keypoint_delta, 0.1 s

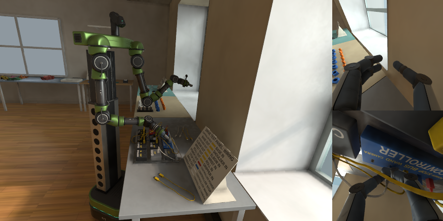R 54 677 1230, 62 76 19, -51 21 83, 0, tips 0 -9 144, 12 -4 142, -12 12 146. L 259 306 1780, 49 34 80, 83 9 -55, 23, tips 0 21 145, 12 -20 146, -12 -20 146. Base. Camera 738, 2 32 95, 100 -5 0

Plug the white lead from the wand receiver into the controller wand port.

R500507499500499501500499501t500521488i500489494m500475487 L500500500505501498497500503t500501500i500500500m500501500 B500500500
